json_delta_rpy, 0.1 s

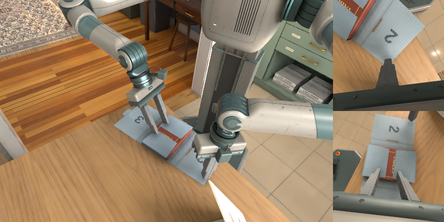R 516 -64 41, 4 43 -90, 100 -9 0, 49. L 594 151 31, 8 -3 -100, -68 73 -8, 0. Base. Camera 977 206 669, -61 -33 -72, -52 85 5

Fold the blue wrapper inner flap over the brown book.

{"left": {"position": {"x": -5.3, "y": 5.1, "z": -1.2}, "rotation": {"roll": 0.6, "pitch": 0.3, "yaw": -6.4}}}
